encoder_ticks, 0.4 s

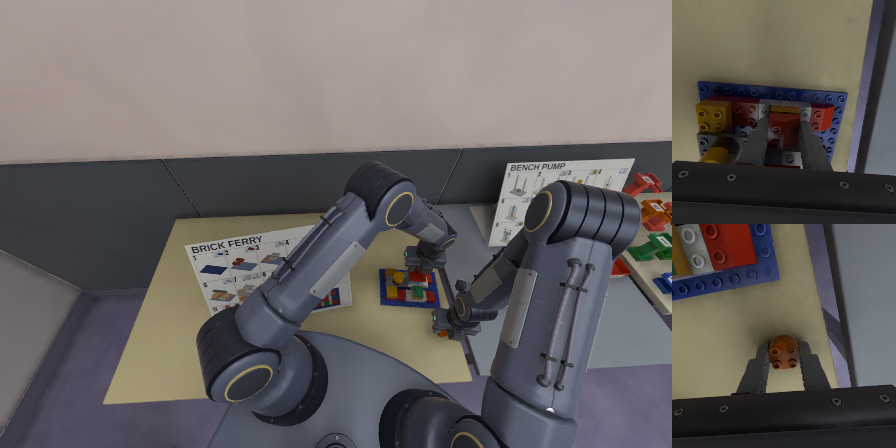R joints -13 60 -24 124 -24 -1 12, 340 -205 19, 0 0 -100, 20 -98 0, 30. L joints -34 75 -6 74 -17 43 61, 481 -89 62, -1 0 -100, 28 -96 0, 31. Torso joints 583. Base. Camera 42 25 828, 55 21 -81, 35 -94 0
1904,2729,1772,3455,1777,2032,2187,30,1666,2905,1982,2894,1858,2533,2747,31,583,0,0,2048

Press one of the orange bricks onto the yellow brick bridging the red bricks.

1905,2730,1772,3453,1777,2033,2187,21,1670,2921,1980,2885,1857,2526,2746,21,583,0,0,2048
